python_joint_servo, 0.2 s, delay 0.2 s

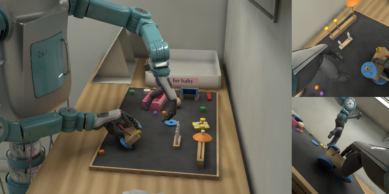R joints 17 23 -66 102 -62 -35 85, 421 33 50, 60 35 -72, 62 36 70, 26, tips 14 20 124, 15 77 125, 6 45 63. L joints 74 41 -87 97 66 -67 70, 475 149 87, -42 -25 -87, -89 -8 45, 56, tips 15 -11 125, 24 -82 125, 6 -83 126. Torso joints 328. Base. Camera 1039 -1370 791, -34 86 -37, 93 37 1
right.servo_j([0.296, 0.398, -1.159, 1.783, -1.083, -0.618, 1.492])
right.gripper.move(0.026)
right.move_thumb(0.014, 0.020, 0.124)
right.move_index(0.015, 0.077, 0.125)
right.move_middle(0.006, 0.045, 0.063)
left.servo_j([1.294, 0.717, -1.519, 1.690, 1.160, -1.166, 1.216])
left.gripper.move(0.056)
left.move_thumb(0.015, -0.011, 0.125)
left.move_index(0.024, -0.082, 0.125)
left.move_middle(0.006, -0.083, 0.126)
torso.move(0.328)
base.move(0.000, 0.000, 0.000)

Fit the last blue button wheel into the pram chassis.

right.servo_j([0.295, 0.397, -1.160, 1.779, -1.082, -0.618, 1.493])
right.gripper.move(0.011)
right.move_thumb(0.017, 0.037, 0.120)
right.move_index(0.017, 0.055, 0.120)
right.move_middle(0.006, 0.046, 0.063)
left.servo_j([1.277, 0.792, -1.576, 1.831, 0.789, -1.234, 1.463])
left.move_index(0.024, -0.082, 0.126)
